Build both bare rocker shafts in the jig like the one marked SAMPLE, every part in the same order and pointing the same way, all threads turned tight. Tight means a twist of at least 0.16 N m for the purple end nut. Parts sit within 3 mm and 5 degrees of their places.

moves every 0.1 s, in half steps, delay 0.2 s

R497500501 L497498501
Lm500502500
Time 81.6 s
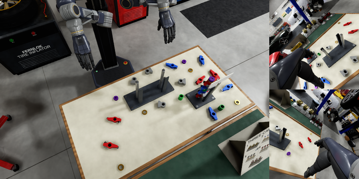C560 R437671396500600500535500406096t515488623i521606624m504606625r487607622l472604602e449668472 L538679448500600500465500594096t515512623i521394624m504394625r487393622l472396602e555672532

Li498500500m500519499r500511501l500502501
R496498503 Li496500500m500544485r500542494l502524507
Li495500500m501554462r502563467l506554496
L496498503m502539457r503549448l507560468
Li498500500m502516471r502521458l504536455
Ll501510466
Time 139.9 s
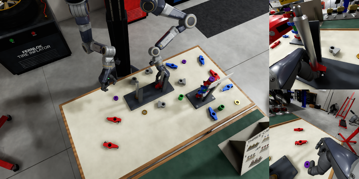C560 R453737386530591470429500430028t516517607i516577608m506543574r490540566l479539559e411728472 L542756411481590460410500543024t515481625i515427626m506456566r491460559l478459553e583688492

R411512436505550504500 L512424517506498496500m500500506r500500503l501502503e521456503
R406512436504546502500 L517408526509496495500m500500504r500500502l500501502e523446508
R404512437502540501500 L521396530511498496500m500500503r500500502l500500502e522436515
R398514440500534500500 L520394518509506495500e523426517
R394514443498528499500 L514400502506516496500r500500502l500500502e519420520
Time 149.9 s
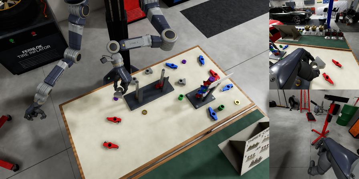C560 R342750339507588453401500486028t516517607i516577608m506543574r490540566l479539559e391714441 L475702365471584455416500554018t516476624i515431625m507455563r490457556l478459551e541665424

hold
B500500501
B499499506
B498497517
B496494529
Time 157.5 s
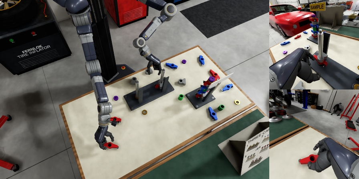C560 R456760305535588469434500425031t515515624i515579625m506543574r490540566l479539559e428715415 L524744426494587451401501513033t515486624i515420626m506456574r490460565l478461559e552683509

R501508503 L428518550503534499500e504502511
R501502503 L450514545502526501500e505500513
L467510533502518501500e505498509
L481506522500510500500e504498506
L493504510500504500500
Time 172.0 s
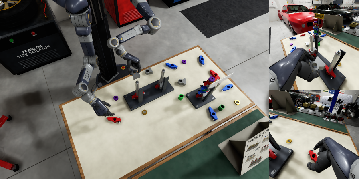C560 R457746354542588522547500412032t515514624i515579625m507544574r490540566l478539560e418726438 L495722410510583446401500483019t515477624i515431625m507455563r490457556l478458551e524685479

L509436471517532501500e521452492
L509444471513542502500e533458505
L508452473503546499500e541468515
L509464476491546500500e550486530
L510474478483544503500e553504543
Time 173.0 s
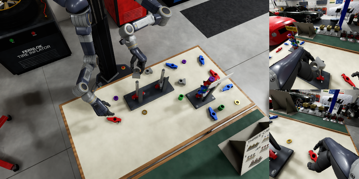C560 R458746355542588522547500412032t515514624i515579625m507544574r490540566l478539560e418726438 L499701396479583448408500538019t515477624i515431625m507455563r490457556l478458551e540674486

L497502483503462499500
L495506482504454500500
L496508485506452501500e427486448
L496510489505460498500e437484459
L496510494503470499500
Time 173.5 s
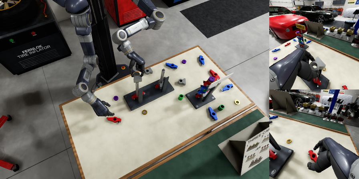C560 R457746354542588522547500412032t515514624i515579625m507544574r490540566l478539560e418726438 L499703390498583444400500504019t515477624i515431625m507455563r490457556l478458551e526673475

L498514499503480499500
L500512500502488501500
L501508503
hold
hold
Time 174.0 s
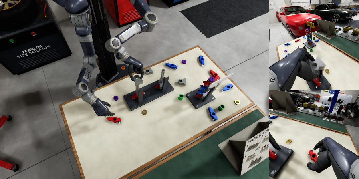C560 R458746355542588522547500412032t515514624i515579625m507544574r490540566l478539560e418726438 L499706388507584446401500486019t515477624i515431625m507455563r490457556l478458551e518673471

hold
L501508503498496499500
L502518501496490498500
L502526501496492498500
L499528502
L500530504
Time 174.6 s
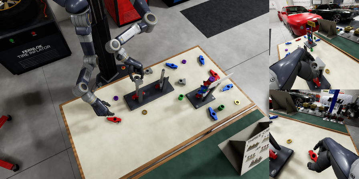C560 R457746355542588522547500412032t515514624i515579625m507544574r490540566l478539560e418726438 L500709388510583446402500483019t515477624i515431625m507455563r490457556l478458551e516674471

L500534504
L500548504e496518505
L498562504e493522506
L499576502e488530507
L501586503e482536509
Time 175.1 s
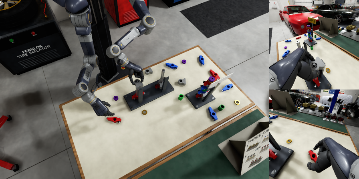C560 R457746355542588522547500412032t515514624i515579625m507544574r490540566l478539560e418726438 L500721388511583445402501482019t515477624i515431625m507455563r490457556l478458551e514680472

L501590503e480534510
L498588504e476532509
L498576504e473526505
L498560504499498502500
L500542504
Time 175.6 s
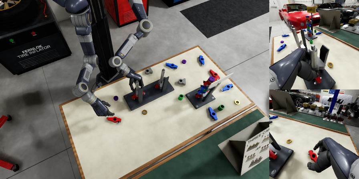C560 R457746355542588522547500412032t515514624i515579625m507544574r490540566l478539560e418726438 L500745388511583445402501482019t514477624i515431625m507455563r490457556l478458551e509689474

L501528503500498500500
L501512503
hold
hold
Lt502483496i502517496
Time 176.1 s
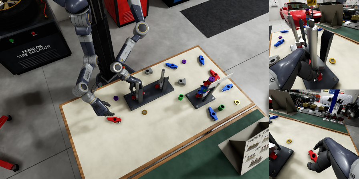C560 R457746355542588522547500412032t515514624i515579625m507544574r490540566l478539560e418726438 L500754388511583445402500480019t515477624i515431625m507455563r490457556l478458551e505692475

L499496502t501494499i501506499
L499488502t500501500i500499500
L499478502t500502500i500498500
L500468504t500503500i500497500
L501466507t500504500i500497500
L503470517t500507500i500493500m500501505r500500503l501502503
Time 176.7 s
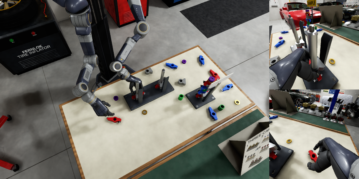C560 R457746355542588522547500412032t515514624i515579625m507544574r490540566l478539560e418726438 L500750388511583445402500480023t515479624i515428626m507455563r490457556l478458551e507690474

L508474526500502500500t500505500m500501506r500501504l501503504
L511474538502504501500m500500506r500502507l500501503e546498515
L511472552504504502500m500500506r500501504l500501502
L517466568504506500500m500500505r500499503l500500502
L521460583504508500500r500500502
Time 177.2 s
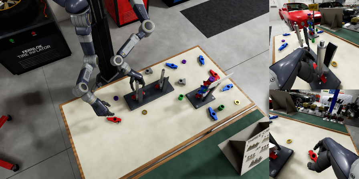C560 R457746355542588522547500412032t515514624i515579625m507544574r490540566l478539560e418726438 L501743394510583446402500482032t515485624i515421626m507456569r490459562l478460555e514690477

L524456593506508501500m500500502r500500502l501500502e572504549
L528456600506508501500e570498553
L534456600506506501500r500500501l500500502e568496561
L541456601506506501500r500501501l500500502e564494566
L547456602507504499500e563492572
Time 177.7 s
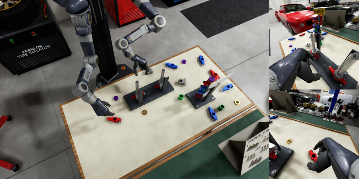C560 R457745355542588522547500412032t515514624i515579625m507544574r490540566l478539560e418726438 L508731421505586450401500490032t515486624i515421626m507456574r490459565l478461558e537691493

L551454602507504499500r500501501e559488577
L555454599506504501500e555484586
L555456599506502501500e551480593
L558458598507502499500e546476599
L558458596507502499500e539472609
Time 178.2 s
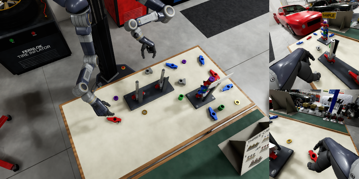C560 R457745355542588522547500412032t515514624i515579625m507544574r490540566l478539560e418726438 L522719448502589454400499494032t515486624i515421626m507456574r490460566l478461559e552688516

L558458596509502500500e532466619
L557456594506502501500e529432626
L558458592506502501500e519402637
L557460591507502499500e494414652
L554462587e460444658
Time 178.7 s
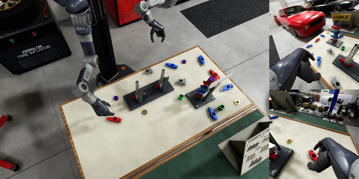C560 R458746355542588522547500412032t515514624i515579625m507544574r490540566l478539560e418726438 L538707474501592460400500496032t515486624i515421626m507456574r490460566l478461559e561672550

L552464582504500500500
L544468570504500500500
L534474554504500500500
L524482538
L517488526e465492541
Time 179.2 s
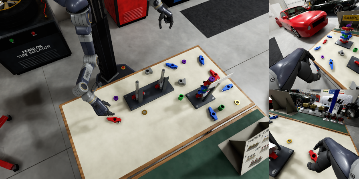C560 R458745355542588522547500412032t515514624i515579625m507544574r490540566l478539560e418726438 L550699495501593464400500497032t515486624i515421626m507456574r490460566l478461559e546664586

L509494513e482494520
hold
L499500502500500500500
hold
hold
hold
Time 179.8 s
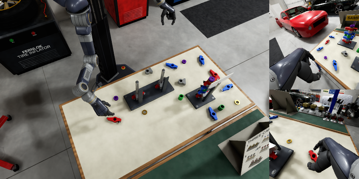C560 R458745355542588522547500412032t515514624i515579625m507544574r490540566l478539560e418726438 L553697498501593464400500497032t515486624i515421626m507456574r490460566l478461559e541663591

L497498501
B502501497
B506502489
B513504477
B520506464
B527508453
B532510444
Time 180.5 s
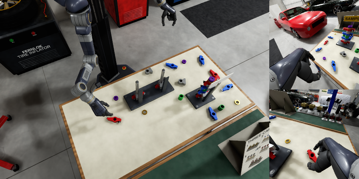C560 R453745353543588520543500410032t515514624i515579625m507544574r490540566l478539560e419726437 L555697491500593464400500502032t515486624i515421626m507456574r490460566l478461559e551663582

B536511436
B539511430
B542511426
B543511425
B543511425
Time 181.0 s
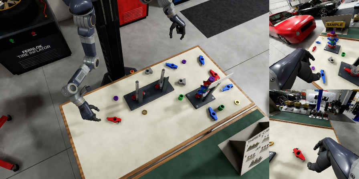C560 R434745344546588509521500402032t515514624i515579625m507544574r490540566l478539560e419726434 L565697455491593465403500525032t515486624i515421626m507456574r490460566l478461559e583663542

B542511427
B539511431
B535510437
B531509445
B525507455
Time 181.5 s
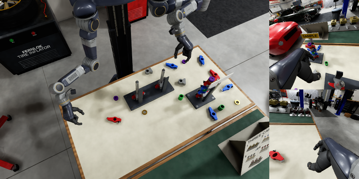C560 R408746340547588497493500400032t515514624i515579625m507544574r490540566l478539560e419726431 L565697410482593470414500551032t515486624i515421626m507456574r490460566l478461559e606663491

B519506466
B512504477
B506502489
hold
hold
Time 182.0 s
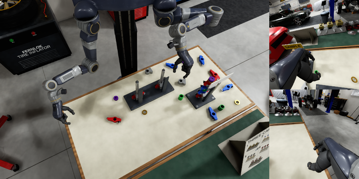C560 R395746340546588490479500402032t515514624i515579625m507544574r490540566l478539560e419726430 L560697389478594472422500562032t515486624i515421626m507456574r490460566l478461559e611663468

hold
hold
hold
hold
hold
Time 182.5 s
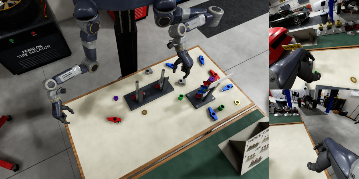C560 R395745341546588490479500402032t515514624i515579625m507544574r490540566l478539560e418726430 L560697389478593472422500562032t515486624i515421626m507456574r490460566l478461559e611663468

hold
L510498507
L522496510501498498500
L541494515501496498500
L560494522504494497500
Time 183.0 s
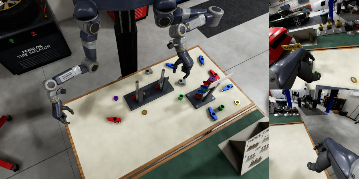C560 R395745341546588490479500402032t515514624i515579625m507544574r490540566l478539560e418726430 L561697390478594472421500562032t515486624i515421626m507456574r490460566l478461559e610663472

L581494530504492497500e471500599
L593496533504492495500e463498602
L586498529504492495500e464532571
L569500522504494497500e463606522
L561504520504496497500e457644488
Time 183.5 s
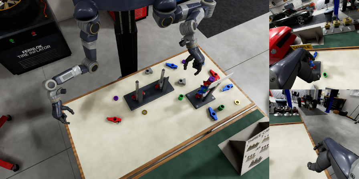C560 R395745341546588490479500402032t515514624i515579625m507544574r490540566l478539560e418726430 L581696396483595474418500557032t515486624i515421626m507456574r490460566l478461559e602666495

L569510522504494497500e447638473
L587516526504492495500e444618469
L601524530506492496500e446594470
L607534531506492496500e449576467
L607544526507490494500e453566458
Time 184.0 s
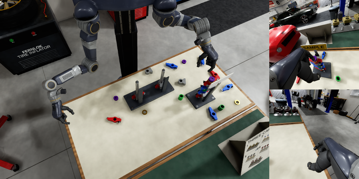C560 R395746341546588490479500402032t515514624i515579625m507544574r490540566l478539560e418726430 L603699402486596477414500552032t515486624i515421626m507456574r490460566l478461559e588700490

L606556519505492494500e455560450
L601566515504492495500e456554444
L594576511504494495500e458548440
L586586505503494495500e459540441
L579594502502494496500e470528457
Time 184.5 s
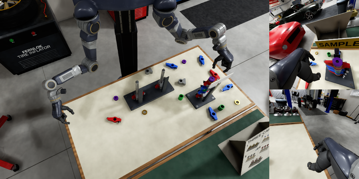C560 R395745341546588490479500402032t515514624i515579625m507544574r490540566l478539560e418726430 L631714409489598481411499545032t515486624i515421626m507456574r490460566l478461559e576716476

L573596499502496496500
L573596499503496495500
L572594498
L568592497500496496500
L560582495500496496500
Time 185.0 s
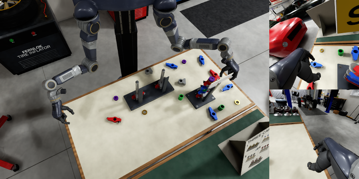C560 R395745341546588490479500402032t515514624i515579625m507544574r490540566l478539560e418726430 L652741410491598483409498542032t515486624i515421626m507456574r490460566l478461559e573719469

L548566496500496496500
L535548497
L521530497500498496500
L510514498
hold
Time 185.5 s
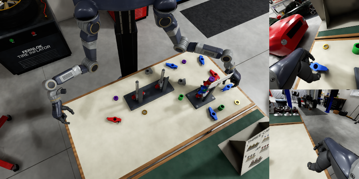C560 R395745341546588490479500402032t515514624i515579625m507544574r490540566l478539560e418726430 L664761409492598484408499540032t515486624i515421626m507456574r490460566l478461559e577717466

hold
hold
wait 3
L497498501
hold
hold
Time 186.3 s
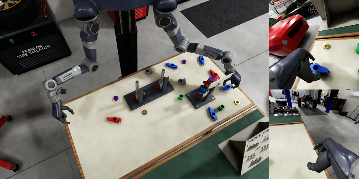C560 R395745341546588490479500402032t515514624i515579625m507544574r490540566l478539560e418726430 L665762409493598484408500539032t515486624i515421626m507456574r490460566l478461559e577717466

hold
L504504506e506494505
L508512511
L506520510
L501522503
L498518499
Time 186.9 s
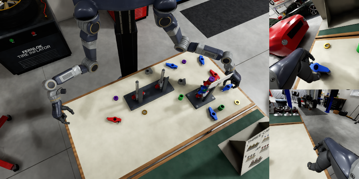C560 R395745341546588490479500402032t515514624i515579625m507544574r490540566l478539560e418726430 L666764410493598484408500539032t515486624i515421626m507456574r490460566l478461559e578716467

L497514501
hold
L499500502
hold
hold
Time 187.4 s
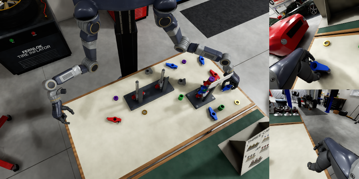C560 R395745341546588490479500402032t515514624i515579625m507544574r490540566l478539560e418726430 L666768410493598484408500539032t515486624i515421626m507456574r490460566l478461559e577717466

Lt500495500i500505500
hold
Lt500495500i500506500
Lt500496500i500506500
Lt500496500i500506500
Lt500496500i500506500
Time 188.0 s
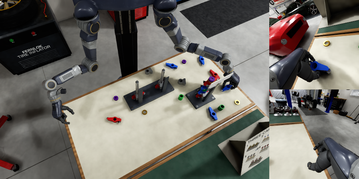C560 R395745341546588490479500402032t515514624i515579625m507544574r490540566l478539560e418726430 L666768410493598484408500539023t515480624i515428626m507456574r490460566l478461559e577717466

Lt500496500i500501500
Li501505499
Lt501490498i502512497m500500498r500499498l501500498
Lt501484496i502518495m500500497r500500497
Lt501483496i502518495m500500497r500500497l501500497
Lt501482496i502519495m500500497r500500497
L499488502m500500497r500500497l501500498
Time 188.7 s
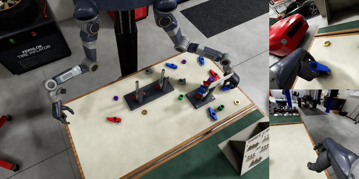C560 R395745341546588490479500402032t515514624i515579625m507544574r490540566l478539560e418726430 L666768410493598484408500539018t515477624i515432625m507456571r490460563l479460557e577717466

L499476502m500500497r500500497l500500498
L499464502500500500500m500500497r500500497l500500498
L495456502502502501500
L484444501500508500500t502482495m500500497r500499497l500499498
L471434502500516500500
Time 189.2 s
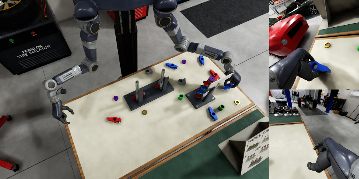C560 R395745341546588490479500402032t515514624i515579625m507544574r490540566l478539560e418726430 L666762410493599485408500540018t515477625i515432626m507456567r490460559l479460554e578716467

L454418503500522500500m500500497l500499498e495502520
L444402502500528500500e500498524
L436394500499532502500m500499498r500499499l500499499e503496512
L433392501499534502500e507494499
L431392501499536502500
